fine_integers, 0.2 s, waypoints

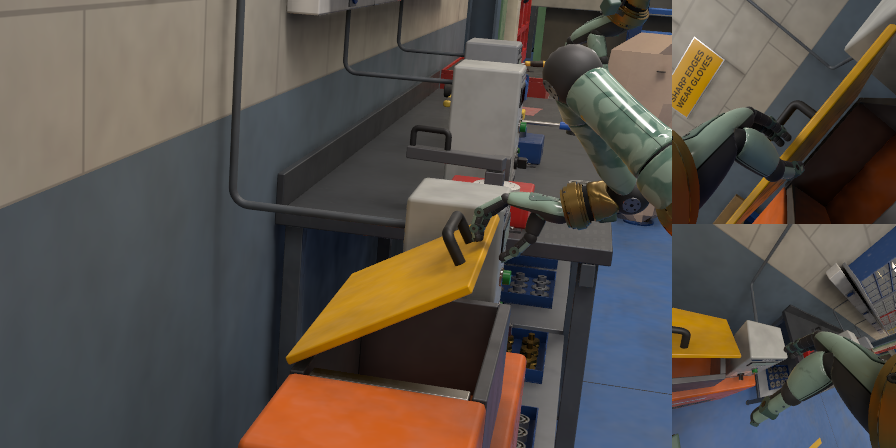R 445 25 1285, 0 0 -100, 100 0 0, 81, tips 13 -10 103, 18 89 104, 3 90 105. L 412 193 1068, 35 40 -84, -67 -52 -53, 32, tips 12 -17 104, 18 -61 105, 4 -63 105. Camera -689 1159 1459, 82 -52 -25, -52 -85 7
44481,2504,128522,-22209,-22205,46,8060,1259,-1032,10331,1784,8896,10429,337,8961,10529,41154,19337,106785,-23436,11016,-2099,3218,1244,-1695,10420,1770,-6068,10514,361,-6278,10481

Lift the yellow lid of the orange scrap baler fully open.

44466,2592,128531,-22210,-22213,25,8060,1258,-1031,10331,1785,8896,10429,337,8961,10529,41906,20199,105963,-23234,10946,-2174,2626,1244,-1995,10420,1770,-5668,10514,361,-5878,10481
